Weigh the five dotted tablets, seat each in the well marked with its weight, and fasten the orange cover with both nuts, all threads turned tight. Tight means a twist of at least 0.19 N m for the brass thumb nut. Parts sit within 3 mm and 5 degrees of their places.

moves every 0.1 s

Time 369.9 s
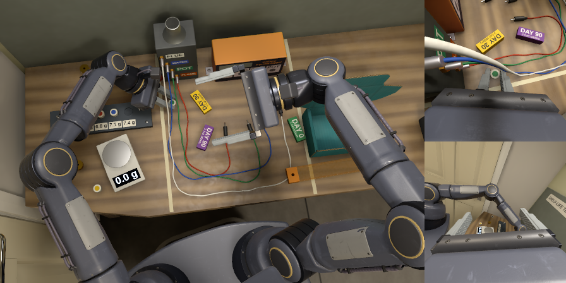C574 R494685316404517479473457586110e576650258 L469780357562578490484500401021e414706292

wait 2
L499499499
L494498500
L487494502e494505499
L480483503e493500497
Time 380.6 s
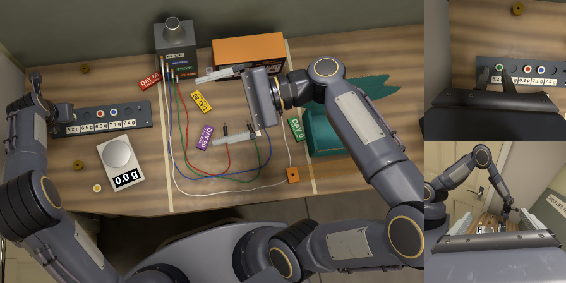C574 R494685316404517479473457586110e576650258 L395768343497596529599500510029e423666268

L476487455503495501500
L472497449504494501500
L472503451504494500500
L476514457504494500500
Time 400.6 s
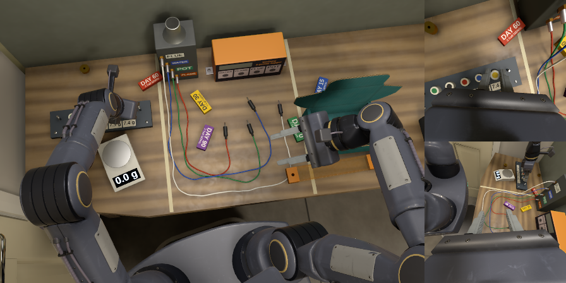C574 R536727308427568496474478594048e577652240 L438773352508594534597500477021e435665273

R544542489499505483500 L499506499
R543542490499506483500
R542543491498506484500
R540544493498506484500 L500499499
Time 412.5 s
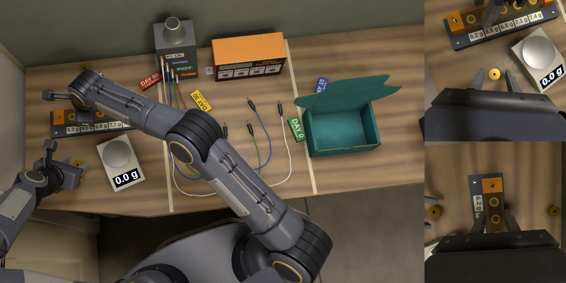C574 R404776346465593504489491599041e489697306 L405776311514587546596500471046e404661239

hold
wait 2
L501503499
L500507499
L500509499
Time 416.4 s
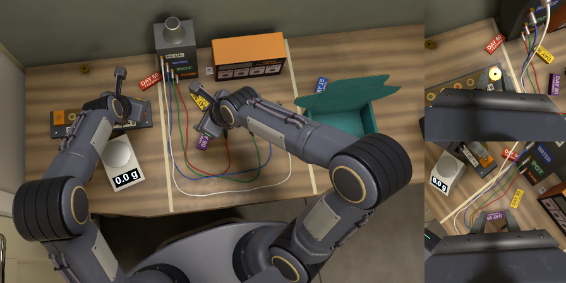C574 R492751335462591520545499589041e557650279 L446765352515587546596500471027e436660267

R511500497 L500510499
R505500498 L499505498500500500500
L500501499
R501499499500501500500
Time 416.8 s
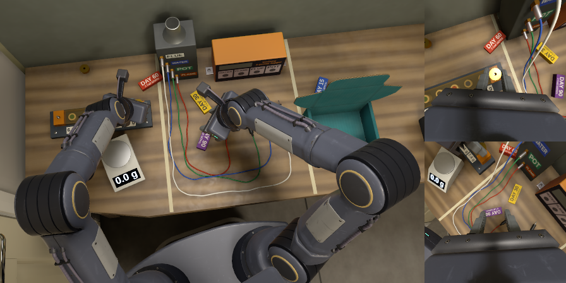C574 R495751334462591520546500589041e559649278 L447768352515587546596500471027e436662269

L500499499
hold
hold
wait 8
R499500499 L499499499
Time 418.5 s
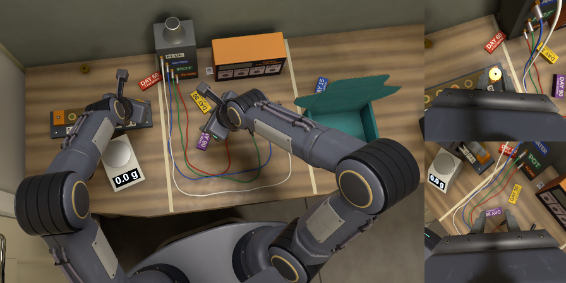C574 R494751334463591520547500588041e559649278 L446768352515587546596500471027e436662269

L499502499
L499504499
L499505499
L500505499
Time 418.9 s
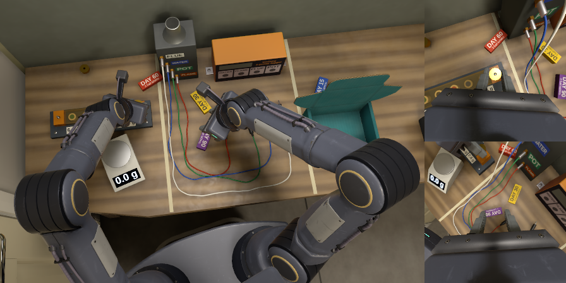C574 R494751334463591520547500588041e559649278 L446770352515587546596500471027e435663270

L500504498
L500503498
L500503499
L500503500
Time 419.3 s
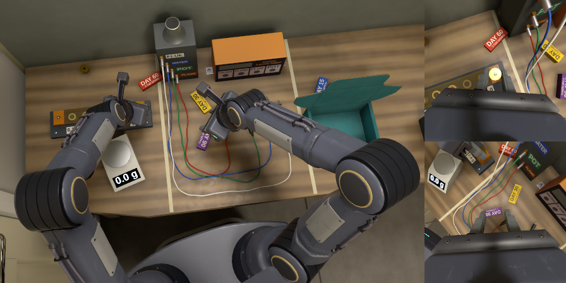C574 R494751334463591520547500588041e559649278 L446771352515587546596500471027e435663271

L500503500
L500499499
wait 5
L500499499500500500515
hold
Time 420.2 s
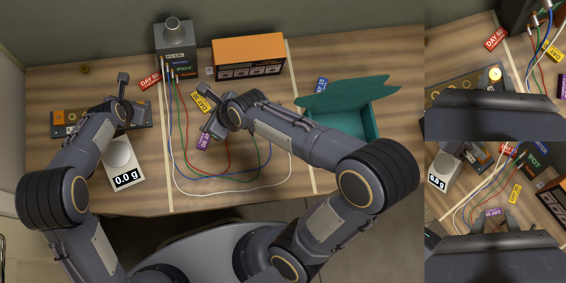C574 R494751334463591520547500588041e559649278 L446772352515587546596500471027e435664271

hold
hold
hold
L500495499
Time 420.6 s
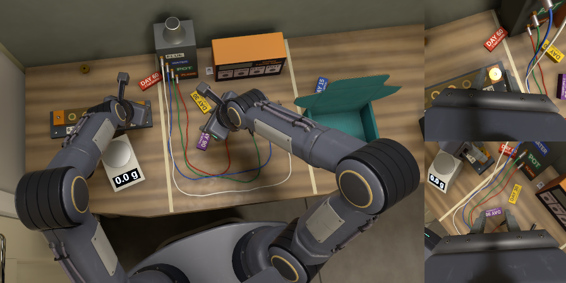C574 R494751334463591520547500588041e559649278 L446772352515588546596500471042e435664271

L500488499
L492483506501498500500
L480483515503494500504
L467487524503491500500
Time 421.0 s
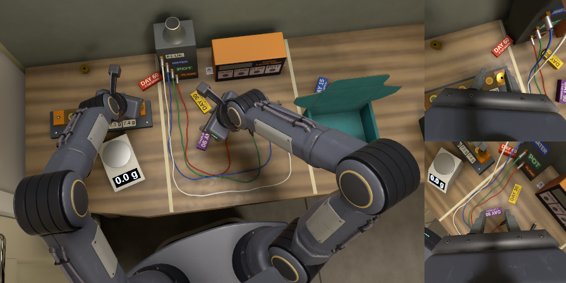C574 R494751334463591520547500588041e559649278 L440765357512586549597500476042e435662269

L460491530503491500500
L455494534504491500500
L453497535505490500500
L454501533505489499500
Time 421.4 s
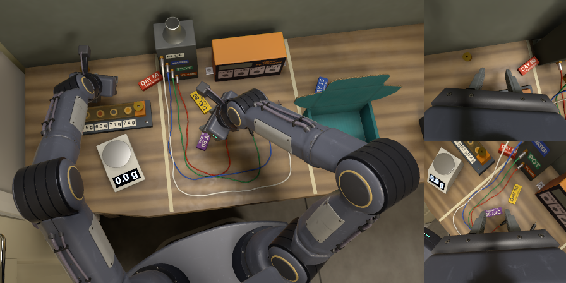C574 R494751334463591520547500588041e559649278 L421764371505583555599501490046e431668275

L455504533505489499500
L459511530504489500500
L465521526504489500500
L476524518504490500500
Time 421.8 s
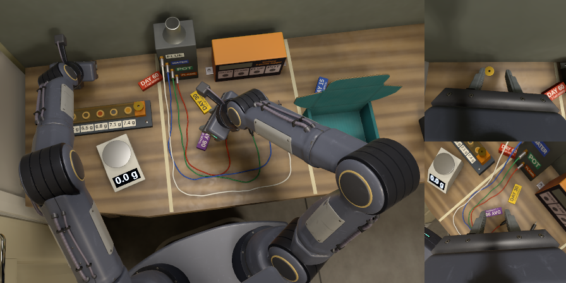C574 R494751334463591520547500588041e559649278 L404770383497580559600500506046e427679284

L486521510504493500500
L495512504502496501500
L498506500501498501500
L500502499
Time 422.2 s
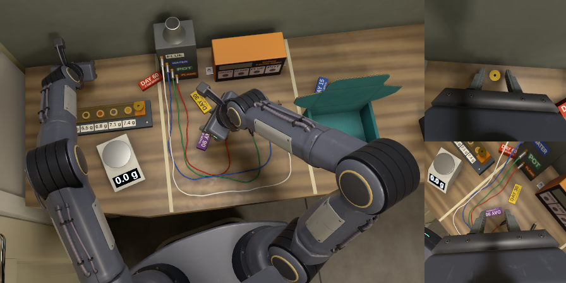C574 R494751334463591520547500588041e559649277 L402775385493579561599500511046e427685288

hold
hold
hold
L500503499
L500508499
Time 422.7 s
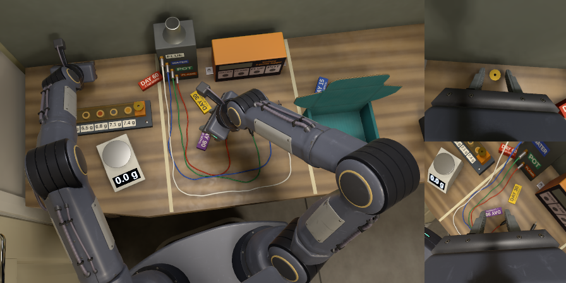C574 R494751334463591520547500588041e559649278 L402776385493579561599500511046e426685288

L500510499
L501508499
L501504499
hold
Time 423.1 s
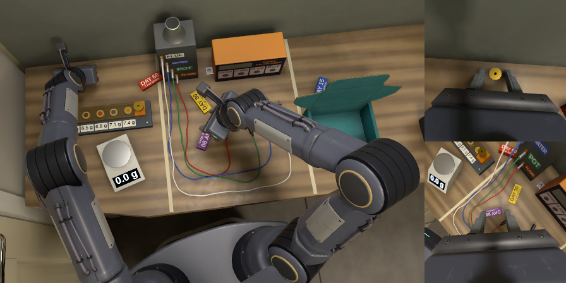C574 R494751334463591520547500588041e559649278 L402780385493579561599500511046e426687289

hold
L500499499500500500476
hold
hold
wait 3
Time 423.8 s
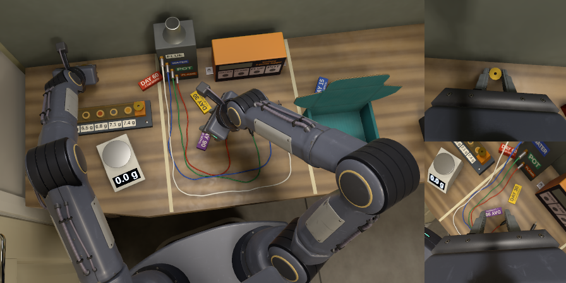C574 R494751334463591520547500588041e559649278 L402780385493579561599500511027e426687289

hold
hold
L501498499500500500495
R496501501500498499500 L501492499
R489502503500495497500 L500485499
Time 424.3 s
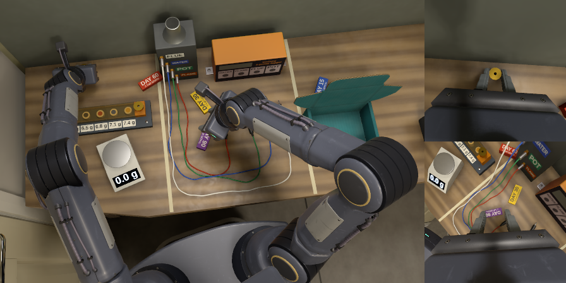C574 R494751335463591520546500589041e558649278 L402779385493579561599500511026e426687288

R479505506499491495500 L499472496e499485490
R471507508499488493500 L496464490500501500500e497478484
R466508510499486491500 L491467476500505499500
R463509512499484490500 L487476461500510499500
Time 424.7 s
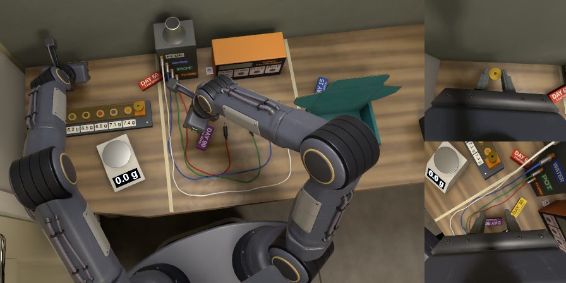C574 R481755339471595511527497596041e546652287 L400765378496579561600500507026e424678282

R461509513499483490500 L483486451500512500500
R462509513500483491500 L484492450500512500500
R461509514500484491500 L484494450500512500500
R458510515499485491500 L483494449500512500500
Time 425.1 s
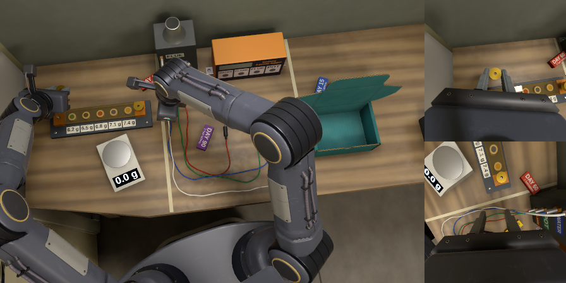C574 R464759345483598505503496600041e528660297 L393762358506579562599500490026e409670263

R456512515499485491500 L485500454500511500500
R458513515499484491500 L488507462500510500500
R469512512499485492500 L495512479
R479511509500486492500 L499513492
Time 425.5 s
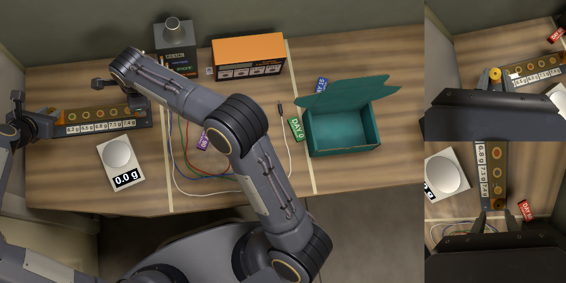C574 R448765350496600500480499598041e509674305 L388765345513579561598500479026e400669251

R489509506500491495500 L502509499
R495509502500495498500 L501505499
R500506501 L501500499500500500500
R501503500 L501499499
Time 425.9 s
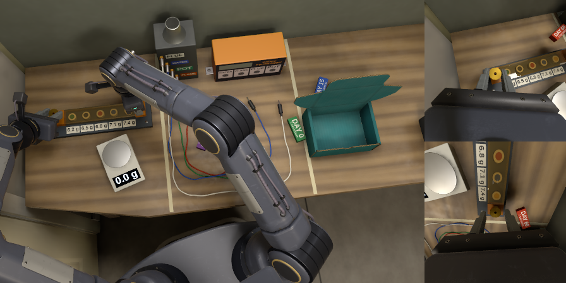C574 R445768351500600500473500596041e504680307 L389767345513579560598500479026e398671251

R501501500
hold
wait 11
R502499499 L502498500
R503499499
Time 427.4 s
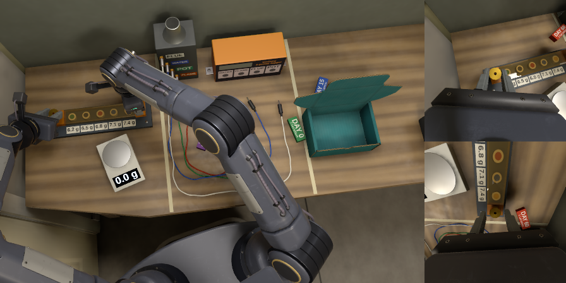C574 R445769351500600500474500596041e504680307 L388767345513579560598500479026e398671252

hold
hold
hold
L502500499
L503503499
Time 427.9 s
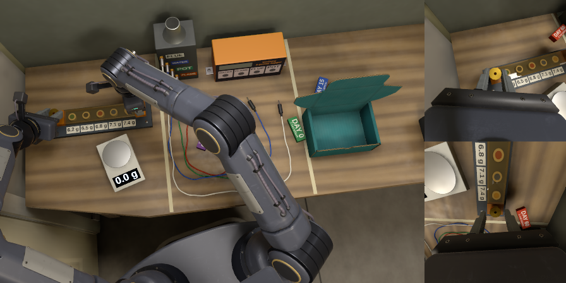C574 R446769351500600500474500596041e504680307 L389768345513579560598500479026e399671252

L503505499
L502504499
L502504499
L502504499
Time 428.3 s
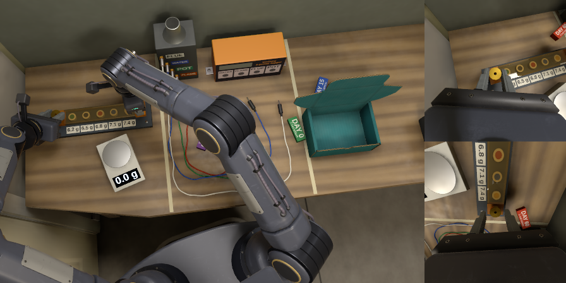C574 R446769351500600500474500596041e504680307 L389770345513579560598500479026e398672252

L501503499
L501499499
hold
hold
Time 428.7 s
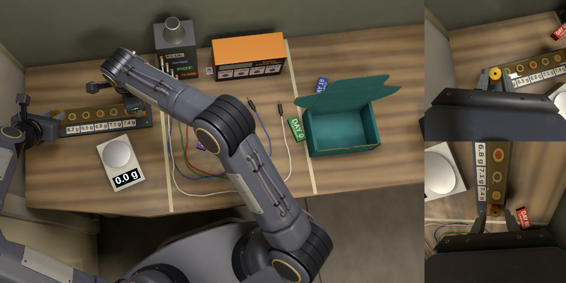C574 R446769351500600500474500596041e504680307 L389770345513579560598500479026e398672252

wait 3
L501499499
L501501499
L500503498
L501504499
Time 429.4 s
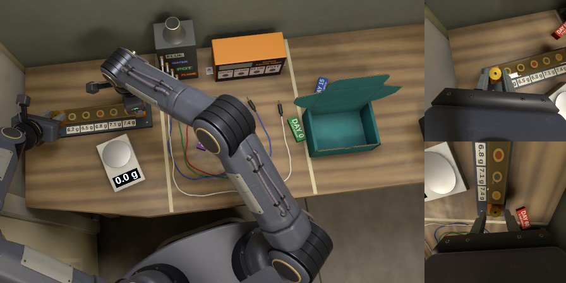C574 R446769351500600500474500596041e504680307 L389771345513579560598500479026e397672252

L501504499
hold
L501499499
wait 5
R501499499500500500494 L501499499500500500510
hold
hold
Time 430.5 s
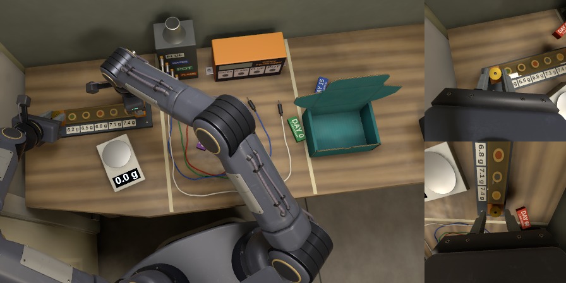C574 R446769351500600500474500596041e504680307 L389772345513579560598500479026e397673252

hold
hold
hold
R502501500 L502498500499501500500
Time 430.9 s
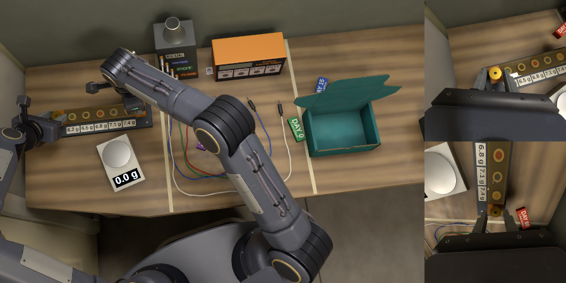C574 R446769351500600500474500596035e504680307 L389772344513579560598500479036e397673252

R502505500 L502499500498502501500
R502509500 L502500499495503502500
R501511499 L501500499491505504500
R502510499500494500500 L501500499488507506500
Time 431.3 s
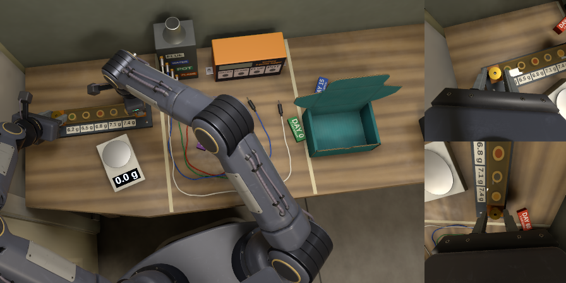C574 R446771352500600500474500596035e503681307 L389772344514582555597501475036e400672256

R502505499500474500500 L501500499486509507500
R501500500500456501500 L501501499485509507500
R501499500500447501500 L501501499484509507500
R501499499500446500500 L501501498484509507500
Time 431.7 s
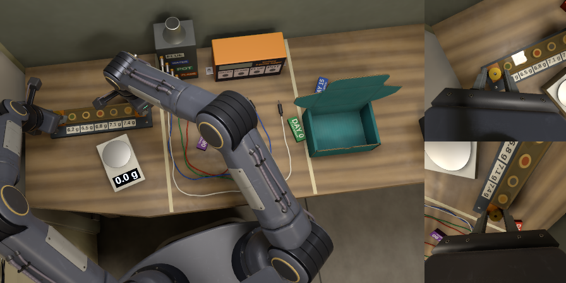C574 R446773352499600500428500569035e506683310 L389773344511594533592503461036e409672266

R501499499501446500500 L501500498484510507500
R501499499501446500500 L501501498484510507500
R501499499500447500500 L501501499486509507500
R501499499500447500500e509510513 L500500499488507506500
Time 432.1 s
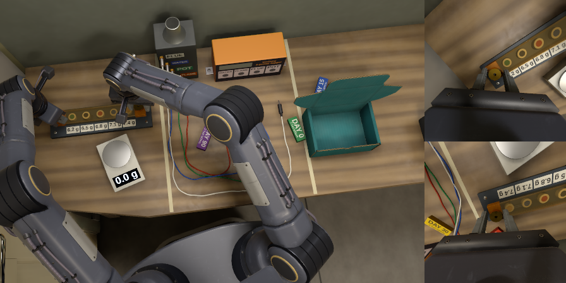C574 R446773351500600500400500498035e509684314 L389773344504599509585501448036e415676275

R501499500500447500500 L500500499491505504500
R502499500500446500500 L501500499494503503500
R501499499500447500500
R501499498500446500500 L501499499500506500500
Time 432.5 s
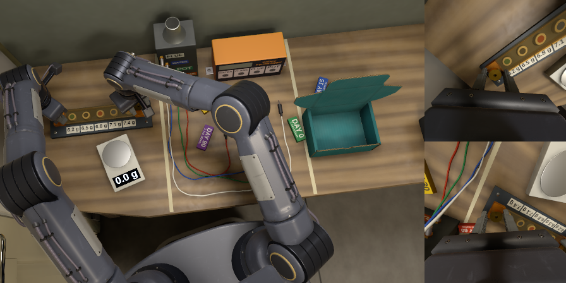C574 R446773352500600500431500428035e512687318 L389773344500600500583500444036e417679279

R501500499500446500500 L501499499500524500500
R500500499500447500500 L501499499500540500500
R500500500500446500500 L500499500500547500500
R501499499500452500500 L500499500501543500500
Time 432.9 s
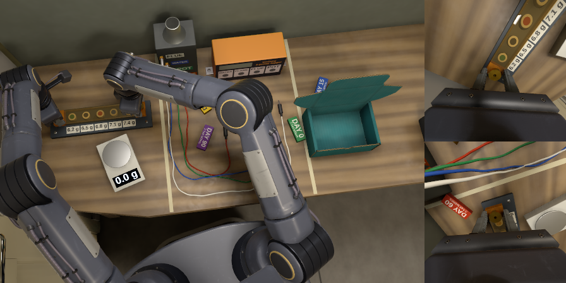C574 R446774352500600500501500400035e514690321 L389773344500600499547499412036e414680278

R501499499500472500500 L501499499500526500500
hold
L501499499
R501499499500500501485 L500499499501500500484
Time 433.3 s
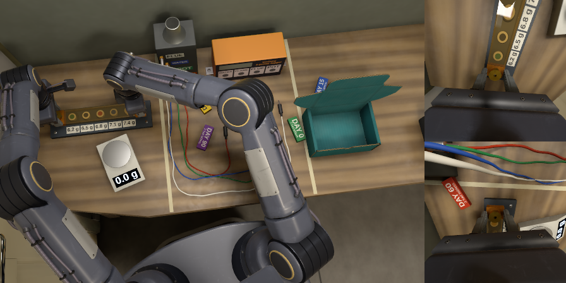C574 R446773351500600500526500403035e515691321 L389773344500600499526499403036e413680277

hold
L501499499
hold
hold
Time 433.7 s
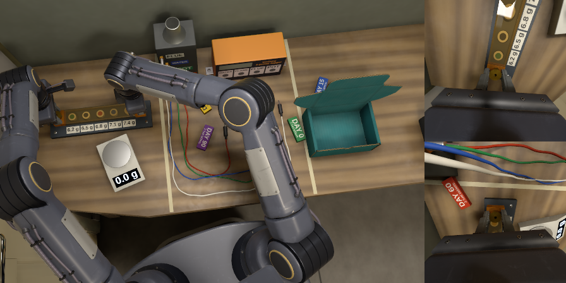C574 R446773352499600500526500403025e515691321 L389773344500600500526500403026e413680277

hold
R501499499500506500495 L501499499499506500500
R501499499500526500500 L501499499499525500500
R501499499500544500500e495498497 L501499499500543500500
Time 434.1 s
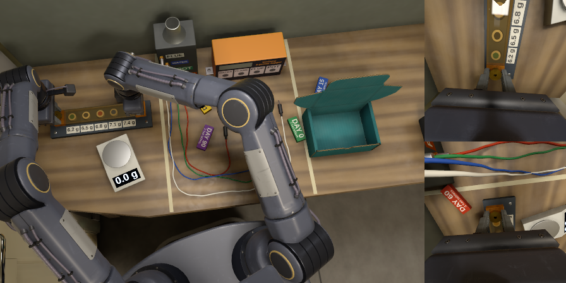C574 R446773352499600500501500400025e515690321 L389773344500600500502500400026e412680277

R501499499500551500500 L501499499500551500500
R501499499500551500500 L501499499500552500500
R501499500500553500500 L502499499500553500500
R501499500500553500500 L501499499500553500500
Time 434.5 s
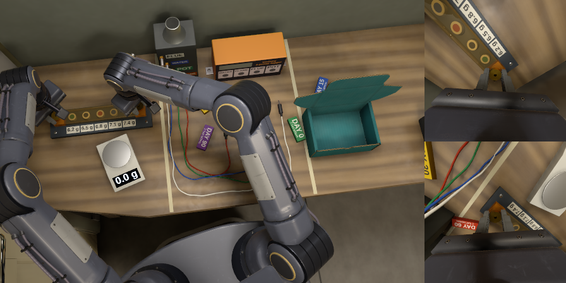C574 R446773351499600501433500426025e513687318 L389773344500600500433500426026e408681275

R502499500500553500500 L501499499500552500500e487508496
R502499500500554500500 L501499499500553500500
R502499501499552500500 L501499499500552500500
R502499501499552500500e494499496 L501499499500552500500
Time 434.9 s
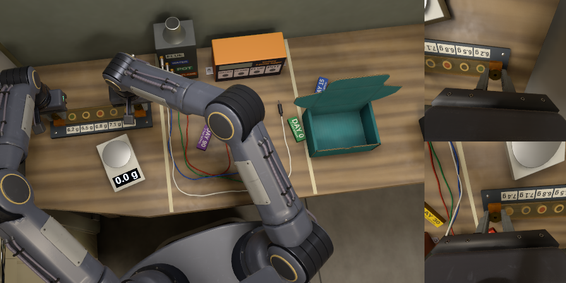C574 R446773351500600500400500493025e509685314 L389773344500600500400500493026e403684273

R503499501500552500500 L501499499500552500500
R503499501500554500500 L501499499500553500500
R503499501500554500500 L501499499500553500500
R503499501500554500500 L501499499500554500500
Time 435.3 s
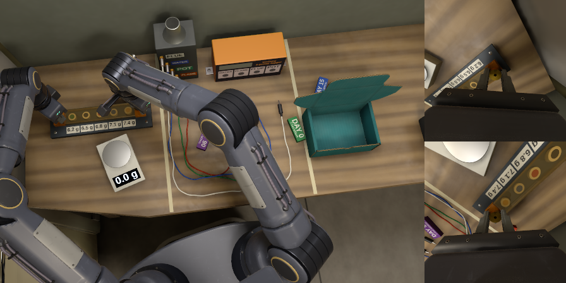C574 R445774351499600500424500565025e506683311 L389773344500600500424500565026e399686271

R504499500500552500500 L501499499500553500500
R504499500500553500500 L501499499500553500500
R504499500500553500500 L501499499500553500500
R504499500500553499500e492499493 L501499499500553500500e490511497
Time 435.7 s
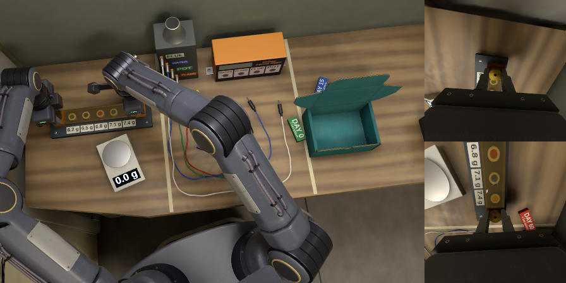C574 R445774351499600500481500598025e502681307 L389773344500600500482500598026e396688270

R504499500500552499500 L501499499500552500500
R504499499500547499510 L501499499500546499510
R504499499500528499500 L501499499500528500509
hold
